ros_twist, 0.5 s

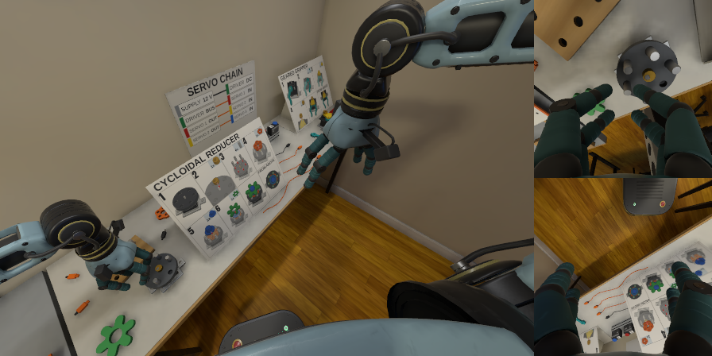R 343 -224 350, 0 0 -100, 0 100 0, 112, tips 19 -66 131, 19 66 131, -19 66 131, -19 -66 131. L 329 269 111, -17 -1 -99, 6 -100 0, 23, tips 19 19 131, 19 -20 131, -19 -18 131, -19 19 131. Base. Camera 127 -20 630, 63 -17 -76, -26 -96 0

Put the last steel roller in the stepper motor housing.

right_twist: {linear: {x: 0.000, y: 0.001, z: 0.000}, angular: {x: 0.00, y: 0.00, z: 0.00}}
right_gripper: {position: 0.112}
right_thumb: {thumb_x: 0.000, thumb_y: 0.000, thumb_z: 0.000}
right_index: {index_x: 0.000, index_y: 0.000, index_z: 0.000}
right_middle: {middle_x: 0.000, middle_y: 0.000, middle_z: 0.000}
right_ring: {ring_x: 0.000, ring_y: 0.000, ring_z: 0.000}
left_twist: {linear: {x: 0.175, y: 0.105, z: -0.064}, angular: {x: 0.00, y: 0.00, z: 0.02}}
left_gripper: {position: 0.023}
left_thumb: {thumb_x: 0.000, thumb_y: 0.000, thumb_z: 0.000}
left_index: {index_x: 0.000, index_y: 0.000, index_z: 0.000}
left_middle: {middle_x: 0.000, middle_y: -0.002, middle_z: 0.000}
left_ring: {ring_x: 0.000, ring_y: 0.000, ring_z: 0.000}
cmd_vel: {linear: {x: 0.000, y: 0.000}, angular: {z: 0.000}}
